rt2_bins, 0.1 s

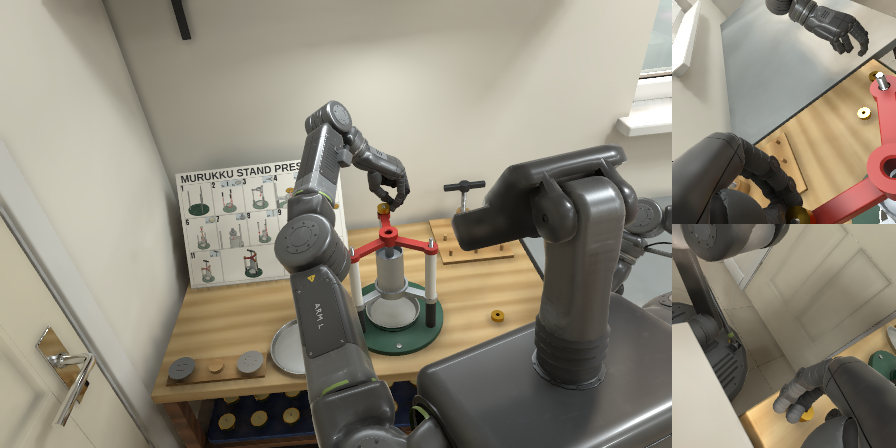R 262 -339 57, 0 1 -100, -18 98 1, 44, tips 15 17 124, 23 76 125, 6 76 125, -10 40 66, -21 39 59. L 585 -59 246, 1 0 -100, 30 95 0, 0, tips 10 -55 116, 24 -55 124, 8 -60 125, -10 -43 56, -22 -42 51. Base. Camera -173 287 794, 78 -23 -58, -36 -93 -11

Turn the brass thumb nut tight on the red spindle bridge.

0 128 128 128 128 128 128 138 128 128 128 128 128 128 128 128 128 128 128 128 128 128 128 128 128 131 128 128 128 255 128 132 130 128 126 129 128 126 129 128 129 130 128 129 129 128 128 128
